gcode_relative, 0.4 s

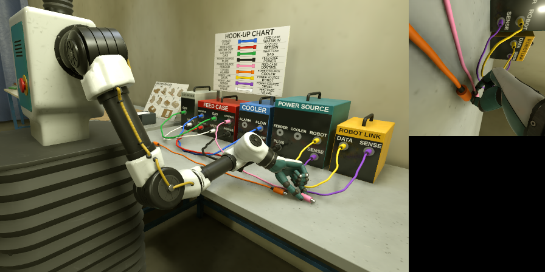R 475 -504 12, -9 -74 -67, 99 -13 0, 2, tips 14 35 124, 15 61 126, 6 44 67, -10 40 59, -21 40 54. Base. Camera -200 -722 377, 70 66 -28, 69 -72 3

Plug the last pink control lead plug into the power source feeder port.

G91 G1 X-15.3 Y6.7 Z27.8 A-4.9 B1.7 C3.8 S0.0
M100 (thumb) -0.6 -6.7 4.9
M100 (index) -1.5 6.6 5.8
M100 (middle) 0.1 0.2 -4.2
M100 (ring) 0.1 1.6 -2.7
M100 (little) -0.5 1.2 -2.3
